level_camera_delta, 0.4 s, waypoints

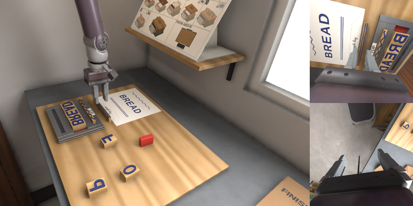R -213 227 69, 0 100 0, 41 0 91, 94. L -179 441 699, -1 100 0, -83 -1 -56, 26. Base. Camera 514, 3 54 84, 100 -6 0

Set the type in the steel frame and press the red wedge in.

R501500500500500500500 L500508500500500500500 B500500500
